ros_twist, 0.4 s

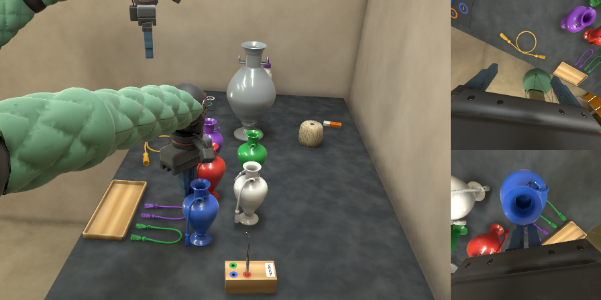R 760 -39 911, 0 0 -100, -80 -61 0, 9. L 689 373 1118, 0 0 -100, 0 -100 0, 110. Camera 709 -788 1448, 15 85 -50, 99 -16 3

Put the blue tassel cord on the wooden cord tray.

right_twist: {linear: {x: 0.058, y: -0.020, z: 0.105}, angular: {x: 0.00, y: 0.00, z: 0.00}}
right_gripper: {position: 0.000}
left_twist: {linear: {x: 0.000, y: 0.000, z: 0.000}, angular: {x: 0.00, y: 0.00, z: 0.00}}
left_gripper: {position: 0.110}
